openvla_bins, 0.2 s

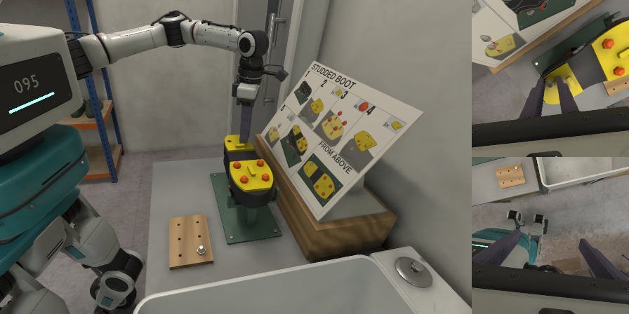R -298 -45 201, -6 84 54, -12 53 -84, 128. L 27 -65 766, -7 84 54, -18 52 -84, 27. Base. Camera 536, 6 -84 -54

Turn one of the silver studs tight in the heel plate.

128 128 128 128 128 128 255 128 123 125 129 112 118 64 128 128 128
